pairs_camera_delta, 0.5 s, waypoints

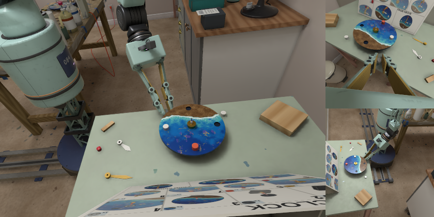R 9 -5 658, 35 94 2, -91 35 -21, 16. Camera 493, -11 -70 -70

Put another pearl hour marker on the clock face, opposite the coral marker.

position x=+3 y=-32 z=-14 rotation rx=-0.1 ry=-0.3 rz=-0.6 grip=-4
